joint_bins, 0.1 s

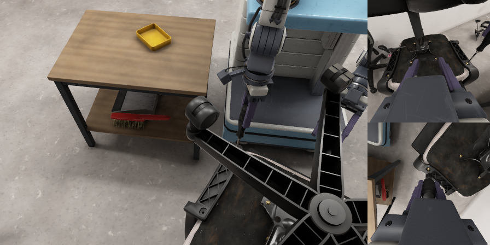R joints 10 32 126 -1 15 -113, 653 -254 659, 13 -3 -99, 96 23 12, 27. L joints -29 58 141 0 -84 0, 679 -38 650, 79 -45 -41, -49 -87 0, 50. Torso joints 494. Camera 1136 -346 1288, -58 -9 -81, -14 99 -1

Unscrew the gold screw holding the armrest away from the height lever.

128 128 128 128 128 87 0 128 128 128 128 128 128 159 128
